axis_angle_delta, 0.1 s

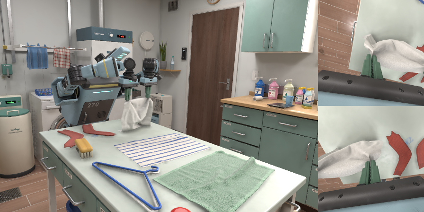R 561 -87 1067, -8 -1 -100, -5 -100 1, 2. L 571 76 1069, -8 3 -100, -4 -100 -2, 2. Base. Camera 1631 -963 1300, -66 72 -20, 73 68 3

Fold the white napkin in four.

right position: 1.7 -0.2 -1.4; rotation: 0.15 -0.99 0.02 0.8; gripper: 0.0
left position: 1.8 -0.1 -1.4; rotation: -0.34 -0.94 0.03 1.0; gripper: 0.0
base: 0.0 0.0 0.0
